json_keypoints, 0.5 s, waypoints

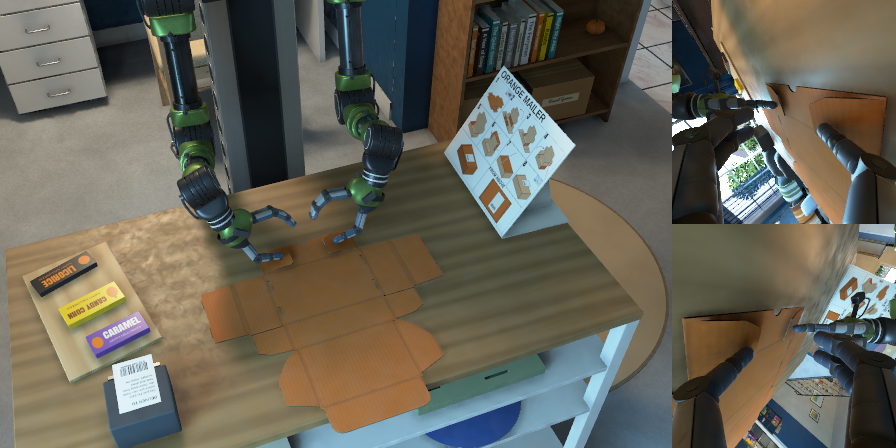R 548 -109 56, 7 86 -50, -41 49 77, 66, tips 0 -42 146, 12 41 147, -12 41 147. L 544 0 59, 10 -86 -50, 39 49 -78, 69, tips 0 46 145, 12 -41 147, -12 -41 147. Base. Camera 1705 -361 1241, -68 22 -70, 33 94 -2
{"right": {"points": [539.1, -212.7, 116.5, 565.2, -130.3, 22.9, 530.2, -88.6, 89.1], "thumb": [0.0, -42.3, 145.5], "index": [11.5, 40.5, 146.7], "middle": [-11.5, 40.5, 146.7]}, "left": {"points": [532.6, 103.0, 118.6, 561.4, 21.8, 23.9, 527.0, -22.5, 93.5], "thumb": [0.0, 46.0, 145.1], "index": [11.5, -40.6, 146.6], "middle": [-11.5, -40.5, 146.8]}, "base": [0.0, 0.0, 0.000]}

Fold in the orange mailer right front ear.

{"right": {"points": [543.8, -280.4, 168.3, 571.2, -201.0, 69.2, 531.9, -152.9, 146.7], "thumb": [0.0, -51.0, 145.4], "index": [11.5, 41.4, 146.9], "middle": [-11.5, 41.4, 146.9]}, "left": {"points": [534.5, 169.2, 170.2, 563.2, 89.8, 72.1, 527.2, 41.9, 148.2], "thumb": [0.0, 48.1, 145.2], "index": [11.5, -40.9, 146.7], "middle": [-11.5, -40.9, 146.8]}, "base": [0.2, -0.1, 0.000]}
